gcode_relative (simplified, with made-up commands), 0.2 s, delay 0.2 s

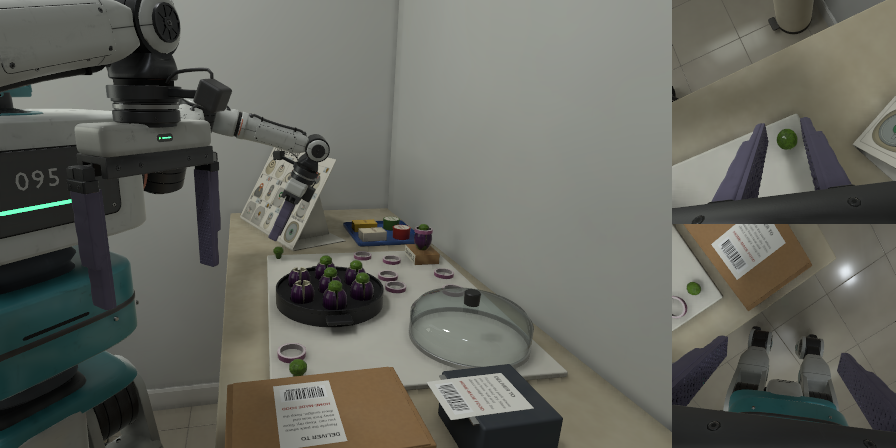R 302 41 257, 0 0 -100, 0 -100 0, 128. L -32 657 86, -38 -18 -91, -42 91 0, 39. Base. Camera 707 -259 455, -49 82 -28, 85 52 2

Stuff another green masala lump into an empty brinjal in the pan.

T2 G91 G1 X0.3 Y-0.2 Z-13.9 A0.0 B0.0 C0.0 S35.8
